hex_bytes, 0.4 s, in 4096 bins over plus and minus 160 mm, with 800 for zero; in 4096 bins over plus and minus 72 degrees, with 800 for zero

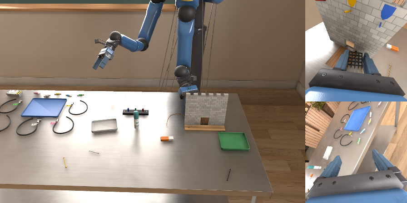R -339 808 1663, -44 57 -69, -56 43 71, 94. L 207 874 1291, 26 54 -80, -95 0 -31, 44. Base. Camera 940, -1 54 84, 100 1 0

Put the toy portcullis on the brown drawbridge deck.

8008008008008008000008017C383680080080097C800800800
